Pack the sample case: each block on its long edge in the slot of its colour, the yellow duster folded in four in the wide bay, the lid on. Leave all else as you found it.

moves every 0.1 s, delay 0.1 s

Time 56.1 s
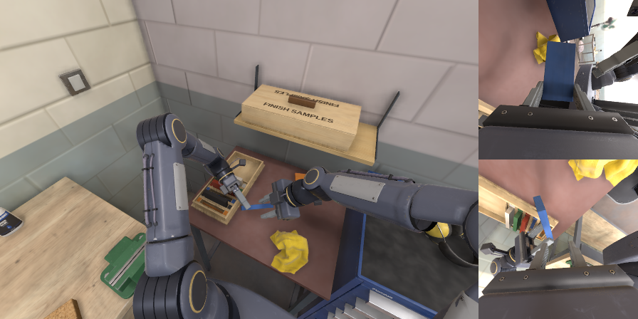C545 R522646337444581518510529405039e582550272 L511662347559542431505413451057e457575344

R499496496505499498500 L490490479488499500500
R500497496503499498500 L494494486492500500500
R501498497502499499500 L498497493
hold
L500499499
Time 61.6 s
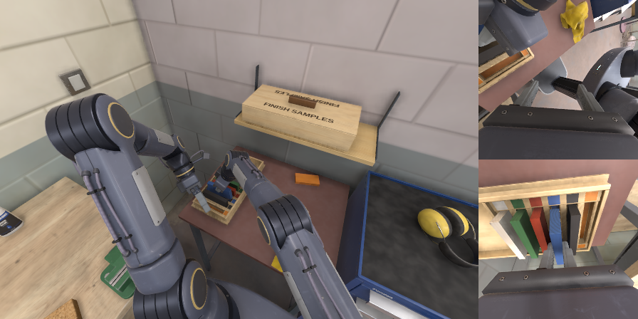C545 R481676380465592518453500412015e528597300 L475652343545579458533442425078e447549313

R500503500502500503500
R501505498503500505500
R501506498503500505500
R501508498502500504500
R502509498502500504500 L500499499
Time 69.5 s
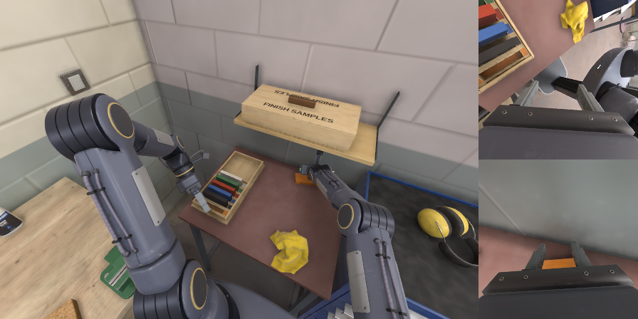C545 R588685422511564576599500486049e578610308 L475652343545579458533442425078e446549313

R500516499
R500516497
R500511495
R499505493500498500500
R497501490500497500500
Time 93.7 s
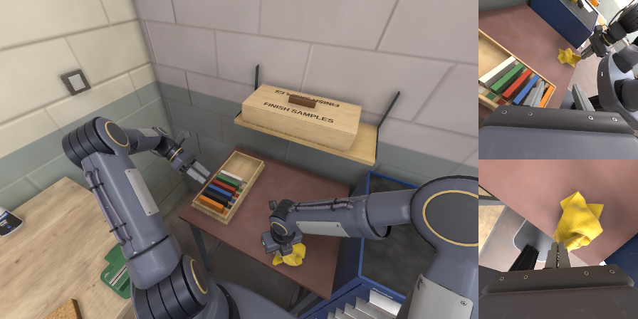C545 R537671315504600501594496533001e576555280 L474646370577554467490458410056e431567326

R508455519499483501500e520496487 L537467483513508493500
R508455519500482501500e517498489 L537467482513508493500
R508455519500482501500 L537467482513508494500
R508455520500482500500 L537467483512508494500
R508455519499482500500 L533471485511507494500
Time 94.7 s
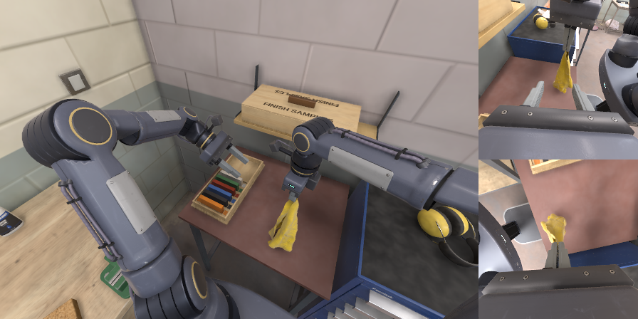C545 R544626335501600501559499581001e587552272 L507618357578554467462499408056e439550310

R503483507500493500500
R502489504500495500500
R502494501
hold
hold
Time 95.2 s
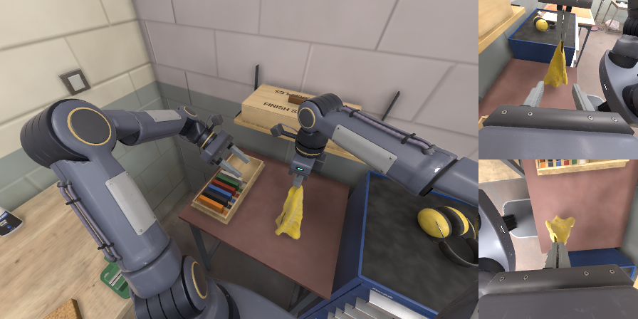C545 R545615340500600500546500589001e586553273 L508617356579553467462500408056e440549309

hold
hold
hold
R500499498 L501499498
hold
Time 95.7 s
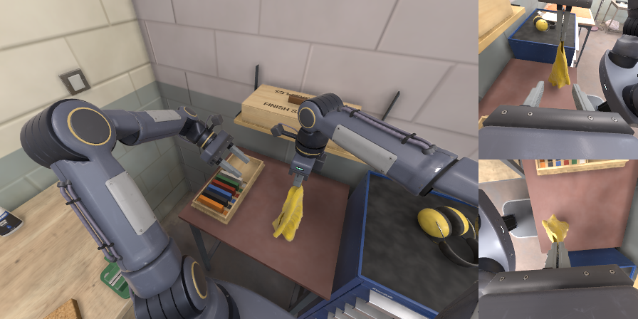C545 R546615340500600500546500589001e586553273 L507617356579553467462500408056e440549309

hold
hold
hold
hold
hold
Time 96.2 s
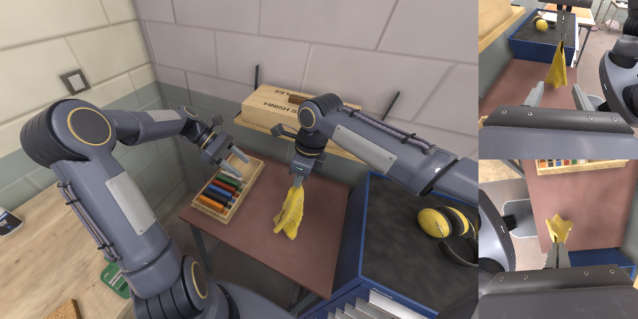C545 R545615340500600500547500589001e586553273 L508617356579553467462500408056e440549309

hold
hold
hold
hold
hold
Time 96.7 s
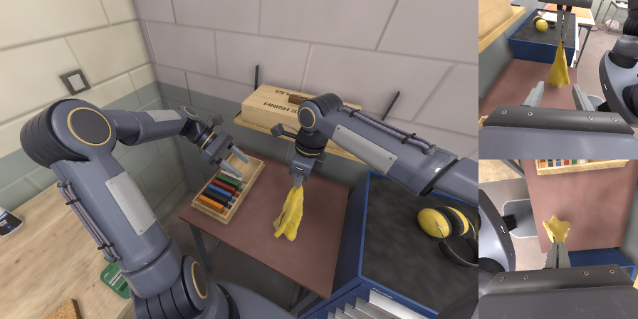C545 R546615340500600500547500589001e586553273 L508617356578553467462500408056e440549309

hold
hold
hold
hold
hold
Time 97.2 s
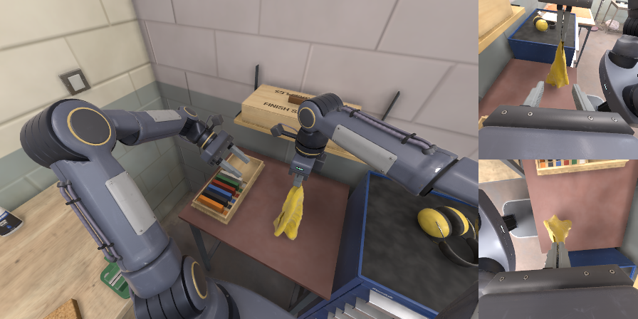C545 R546615340500600500547500589001e586553273 L508617356578553467462500408056e440549309

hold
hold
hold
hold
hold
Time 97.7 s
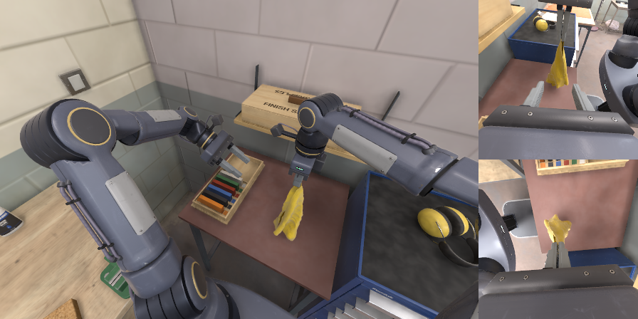C545 R546615340500600500547500589001e586553273 L508617356578553467462500408056e440549309

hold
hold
L505500495500499499474
L510500492499497498500
L518501487499494497500
L523501484499491495500
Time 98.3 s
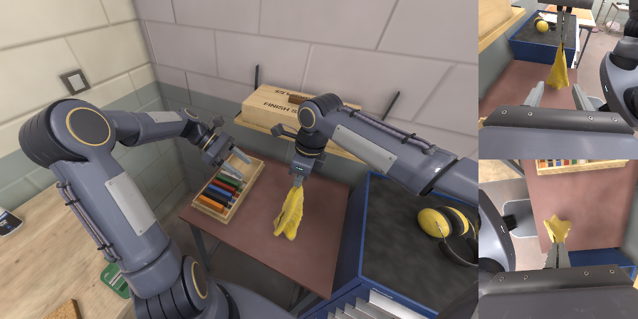C545 R546615340500600500547500589001e586553273 L510617355580551469463500407053e440549309

L526501481498491494500
L526501481498491494500
L526501482499491494500
L525501482499491494500
L519500485499493496500
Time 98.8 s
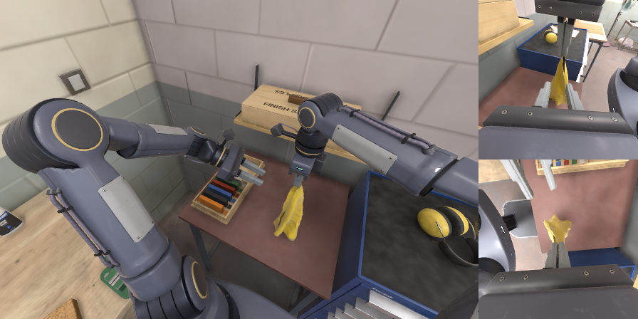C545 R545615340500600500547500589001e586553273 L523619347589542481479501402030e441546303

L513500490499495497500
L506500495
L502500497
L500499498
hold
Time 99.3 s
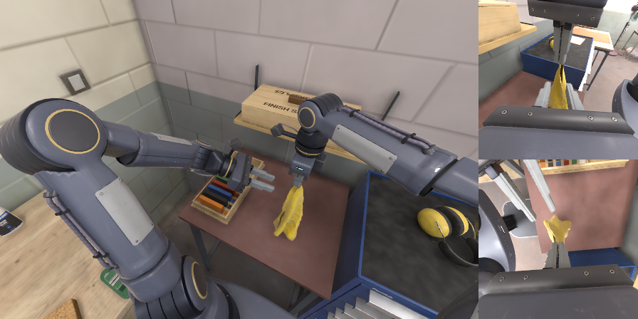C545 R545615340500600500547500589001e586553273 L529619343592537487486500401030e442545302

L501499499500500500494
L503501498498499500500
L506502496496498501500
L511505494493497502500
L516507493490496502500
L518508493490496501500
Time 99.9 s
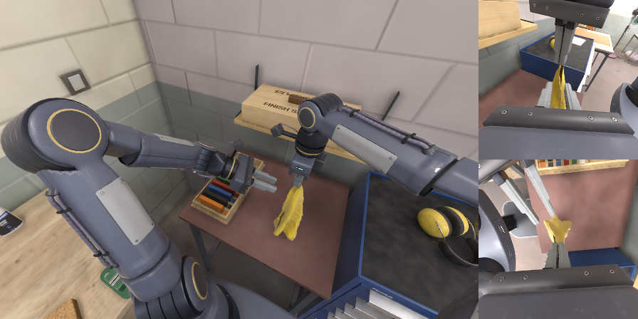C545 R546615340500600500547500589001e586553273 L531620342592538488488496401024e442545303

L517508494492496501500
L516507495495498501500
L515506496
L513504497
L511503497
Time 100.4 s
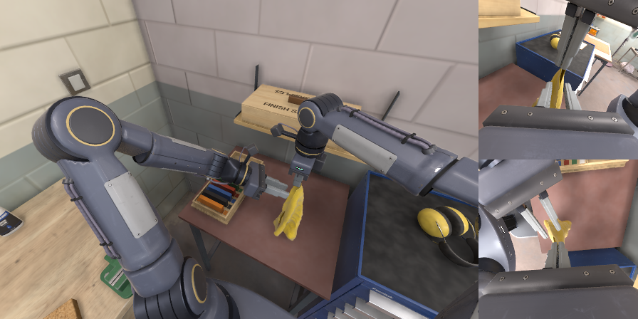C545 R545615340500600500547500589001e586553273 L541625340592537487494481402024e442549311

L507502497
hold
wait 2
L500499499500500500476
hold
hold
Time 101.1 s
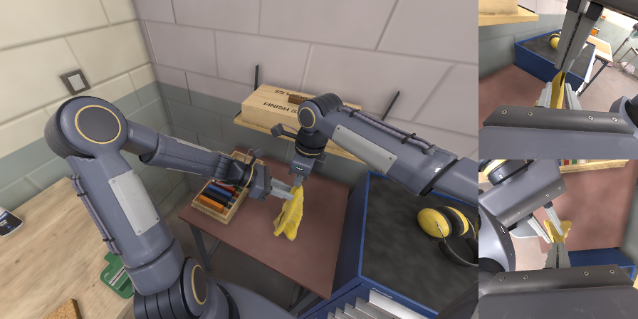C545 R545615340500600500547500589001e586553273 L544626339592537487494481402024e443550314

hold
hold
hold
hold
hold
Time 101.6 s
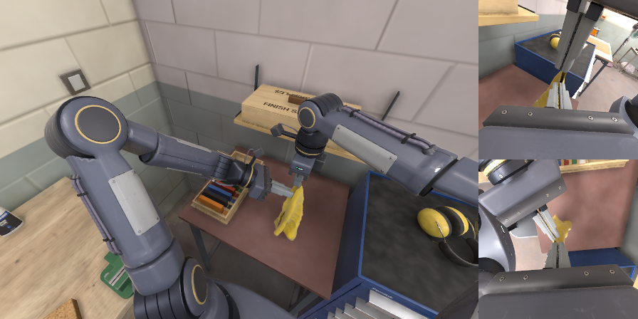C545 R545615340500600500547500589001e586553273 L544626339592537487494481402002e443550314

hold
hold
hold
hold
hold
hold
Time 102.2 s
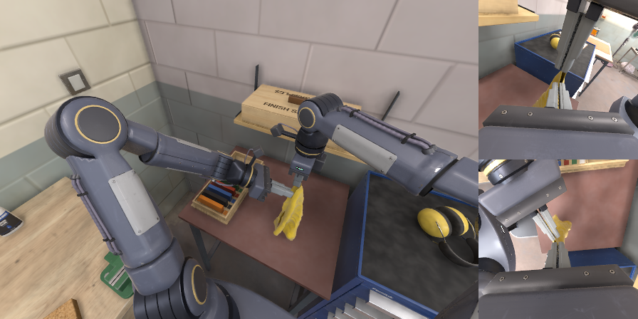C545 R545615340500600500547500589001e586553273 L544626339592537487494481402002e443550314

hold
L500499498500500500509
L500500498
L499505499501500500500
L498512499502500500500
L497521499503501500500
L496527500504501500500
L495530500505501500500
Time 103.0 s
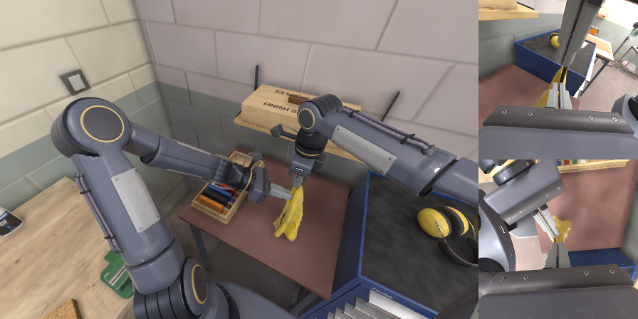C545 R545615340500600500546500589001e586553274 L543630339592537487493484402003e442553317

L495531499505502501500
L495531499504502501500
L495530499504502501500
L495531499505501500500
L495531500505501500500
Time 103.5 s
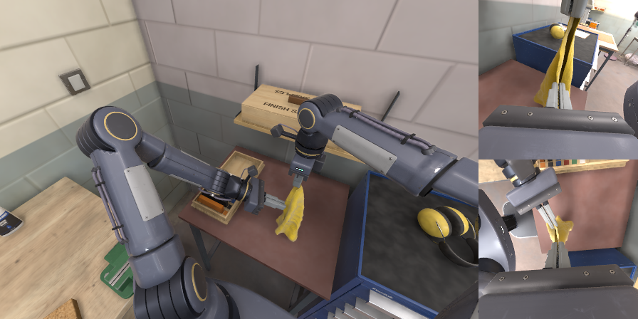C545 R545615340500600500547500589001e586553273 L541645339592537487490491401002e439564328

L495531500504501501500
L495529499504502501500
L497522499504501500500
L499511499
hold
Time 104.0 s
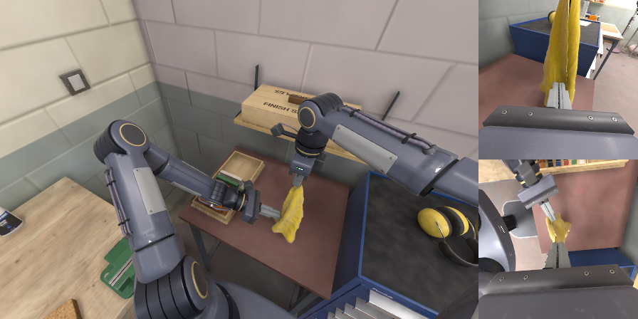C545 R545615340500600500547500589001e586553273 L538660340592537488487499401001e435578337

hold
hold
hold
hold
hold
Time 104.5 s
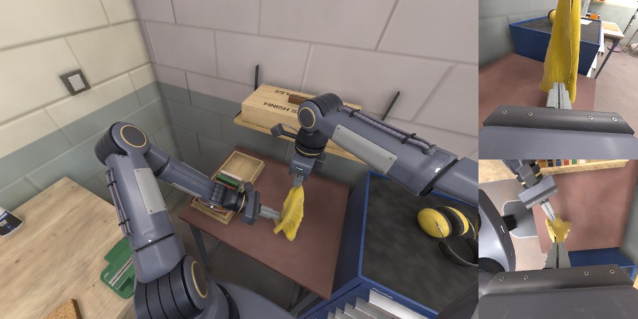C545 R545615340500600500547500589001e586553273 L538661340592537488487499401001e435579337

hold
hold
hold
hold
hold
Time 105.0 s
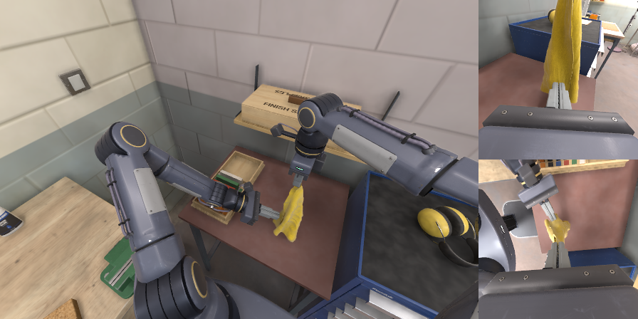C545 R545615340500600500547500589001e586553273 L538661340592537488487499401001e435579337

hold
hold
hold
hold
hold
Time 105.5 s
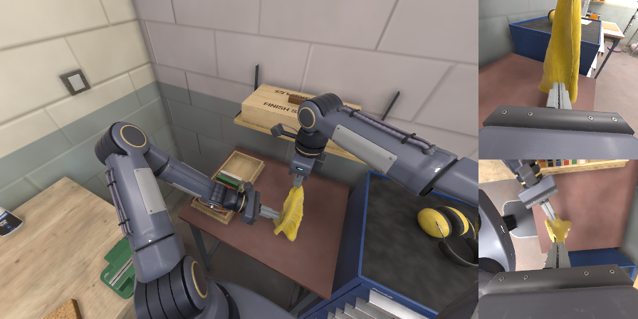C545 R545615340500600500546500589001e586553273 L538661340592537488487499401001e435579337

hold
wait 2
R500499499500506500500 L499494500500501500529
R500499499500512500500 L497487501500503500500
R501499498500516500500 L495479503500505500500
R501499498501519500500 L494472505501507500500
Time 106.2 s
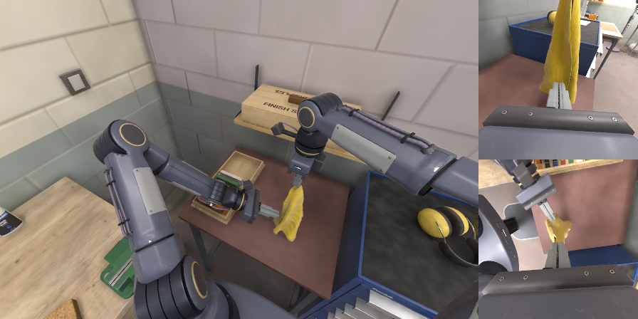C545 R545615340500600500554500584001e586553273 L538658340592537486485499401001e436576336

R500499498501522500500 L493469506501507500500
R500499498500524500500 L493468505500508500500
R500499499500524500500 L493469505500508500500
R500499499500524500500 L493469506500507500500
R501499498500523500500 L493469505500507500500
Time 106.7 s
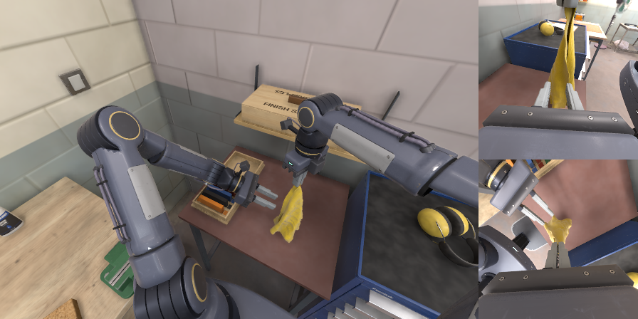C545 R545615340500600500583499556001e583551272 L534643344589538474472500404030e440562327

R501499498500521500500 L493469505500507500500
R500499498500517500500 L495476504500506500500
R500499499500514500500 L496483502500504499500
R501500499501509500500 L498491500500502499500
hold
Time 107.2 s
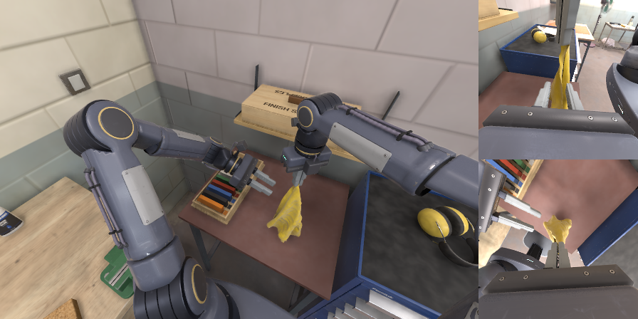C545 R545615340501600500597499524001e581550271 L530629347586538465462500407030e442556321

hold
hold
hold
hold
hold
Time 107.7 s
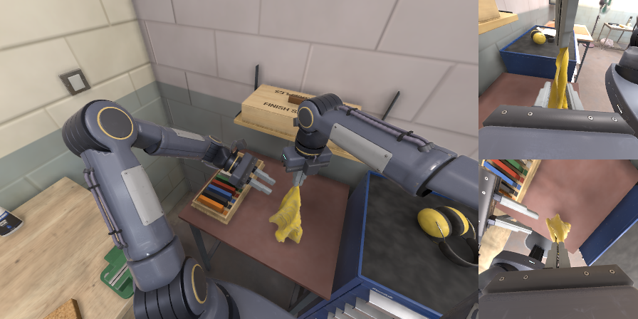C545 R545615340501600501598499521001e581549270 L530629347586537464462500408030e442556321

hold
L505500499500504500496
L510502500500509500500
L514504501500512500500
L514504500500512500500
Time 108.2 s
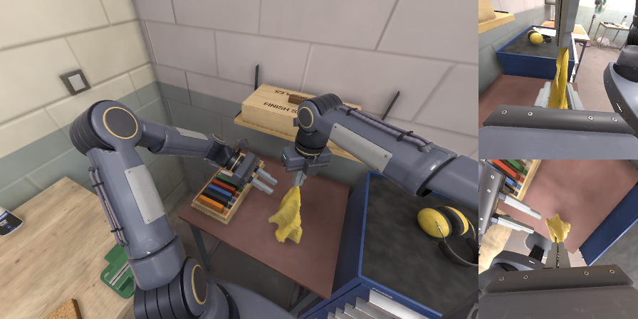C545 R545615340501600501598499521001e581549271 L532629347583537459456500410030e443558325

L513504500500512500500
L511503500501510500500
L507501499501505500500
hold
L500499498500500500500
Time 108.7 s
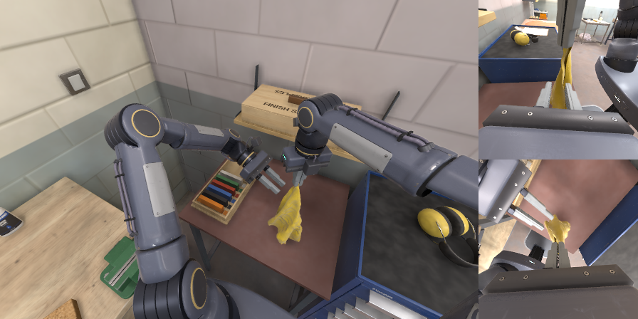C545 R545615340501600501598499521001e581549270 L537631348575538445441500420026e449565334

L500499499
hold
hold
hold
hold
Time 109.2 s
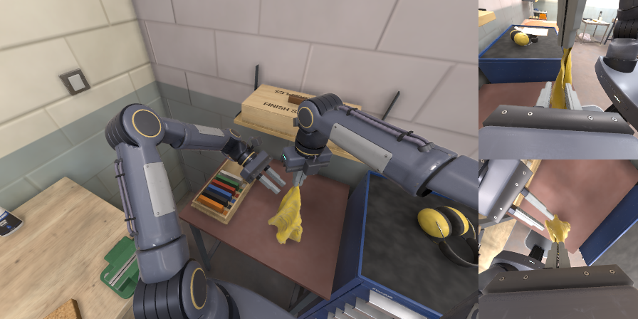C545 R545615340501600501598499522001e581549270 L538631348574538445440500420026e449565334

hold
hold
hold
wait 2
L501500498498499501500
L502501498497498503500
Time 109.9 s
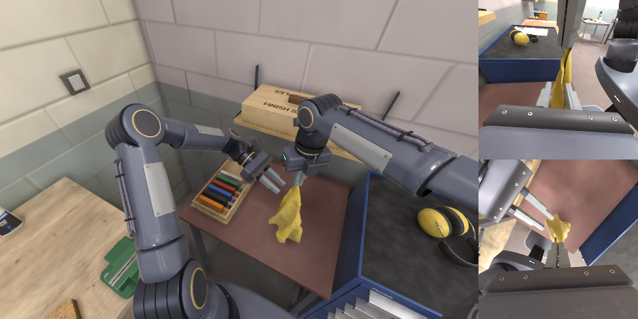C545 R545615340501600501598499522001e581549270 L538631348574538445440500420026e449565334

L504502496495498504500
L507503493495497504500
L511505490496498503500
L513506489
L512506489
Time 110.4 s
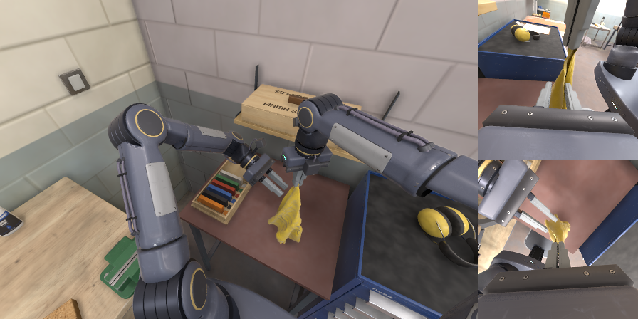C545 R545615340501600501598499522001e581549270 L541633346574537445444490418026e451565334

L510505491
L506502494
hold
hold
hold
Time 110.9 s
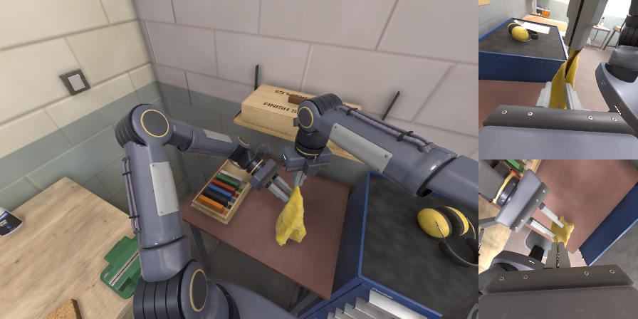C545 R545615340501600501598499522001e581549270 L545635343574537444444490418026e452566336

hold
hold
hold
hold
hold
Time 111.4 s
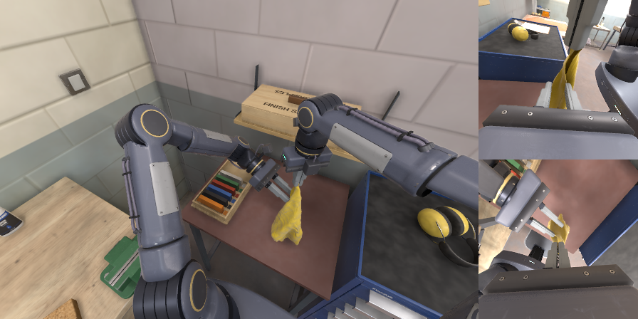C545 R545615340501600501598499522001e581549270 L545635343574537444444490418026e452566336

hold
hold
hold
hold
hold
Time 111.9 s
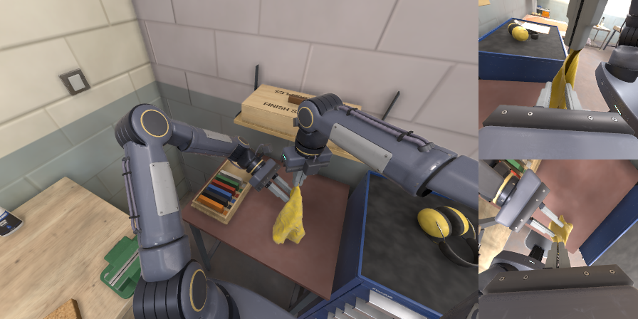C545 R545615340501600501598499522001e581549270 L545635343574537445444490418026e452566336

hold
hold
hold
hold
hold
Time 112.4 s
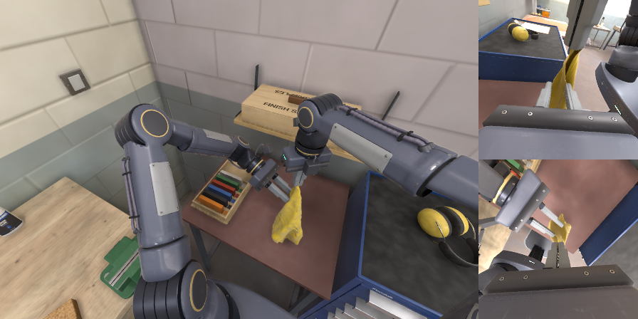C545 R545615340501600501598499522001e581549270 L545635343574537445444490418026e452566336

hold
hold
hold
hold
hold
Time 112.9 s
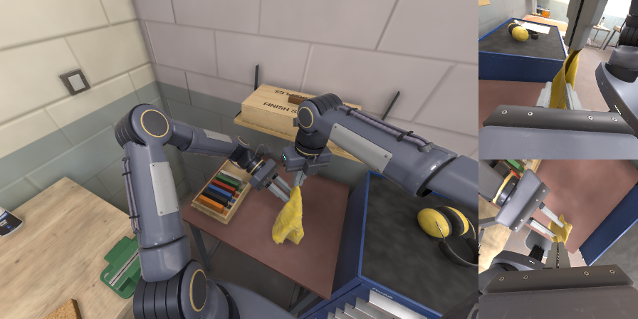C545 R545615340501600501598499522001e581549270 L545635343574537445444490418026e452566336

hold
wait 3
L499499498
L496498498
L495497498
L495497499
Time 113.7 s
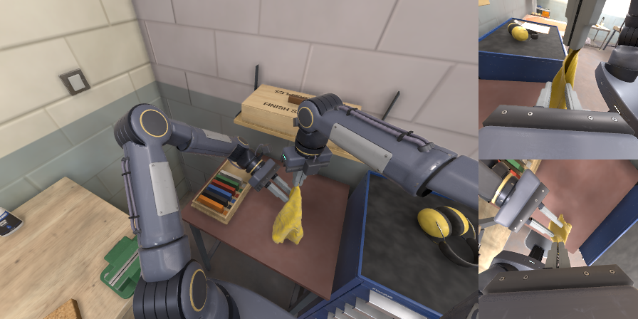C545 R545615340501600501598499522001e581549270 L544635342574537445444490418026e452566335

hold
hold
L500499498
hold
hold
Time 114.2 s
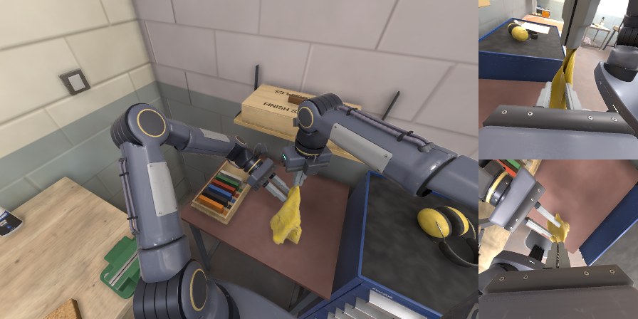C545 R545615340501600501598499522001e581549270 L542634342574537445444490418026e451565335

hold
hold
hold
hold
hold
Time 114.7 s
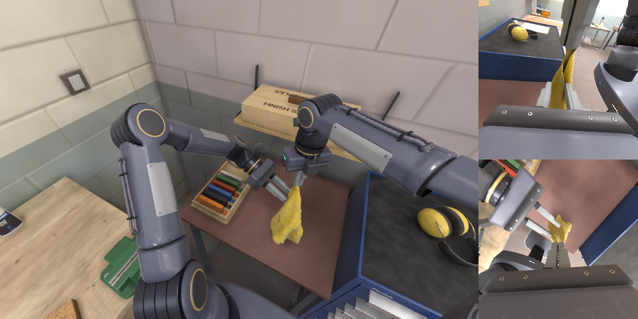C545 R545615340501600501598499522001e581549270 L542634342574537445444490418026e451565335

hold
hold
hold
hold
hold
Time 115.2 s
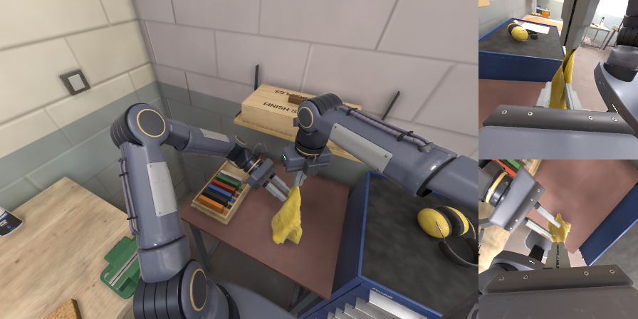C545 R545615340501600501598499522001e581549270 L542634342574537445444490418026e451565335

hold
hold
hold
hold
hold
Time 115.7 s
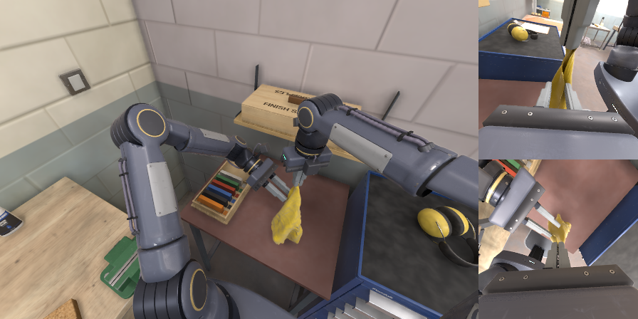C545 R545615340501600501598499522001e581549270 L542634342574537445444490418026e451565335

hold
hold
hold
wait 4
L497498501500500500512
L494496502
